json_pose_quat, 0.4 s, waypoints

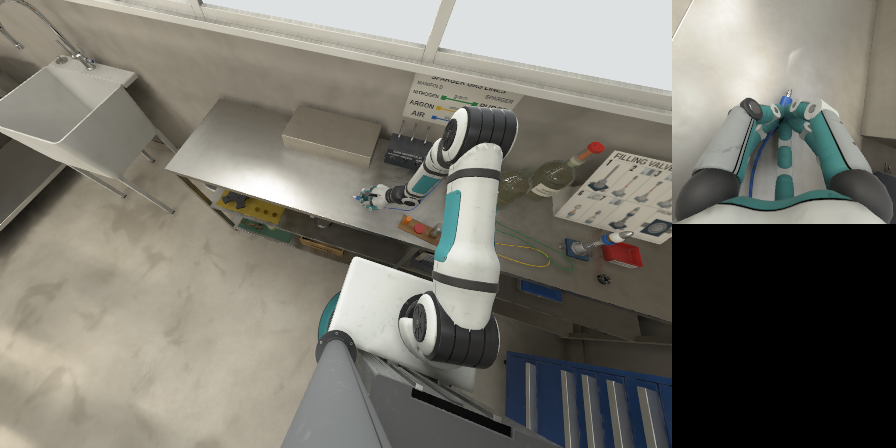R 528 261 22, 12 69 -71, 90 -38 -22, 9, tips 0 -12 145, 11 -4 145, 7 9 145, -6 11 146, -13 -6 145. Base. Camera -1 208 908, 38 13 -92, 33 -94 0
{"arm": {"position": [0.528, 0.261, 0.022], "rotation": [0.288, -0.792, -0.476, -0.250], "gripper": 0.009, "thumb": [0.000, -0.012, 0.145], "index": [0.011, -0.004, 0.145], "middle": [0.007, 0.009, 0.145], "ring": [-0.006, 0.011, 0.146], "little": [-0.013, -0.006, 0.145]}, "base": [0.000, 0.000, 0.000]}

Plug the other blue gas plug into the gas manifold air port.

{"arm": {"position": [0.528, 0.261, 0.049], "gripper": 0.013, "thumb": [0.000, -0.014, 0.147], "index": [0.014, -0.005, 0.147], "middle": [0.008, 0.012, 0.147], "ring": [-0.009, 0.012, 0.147], "little": [-0.014, -0.003, 0.147]}}
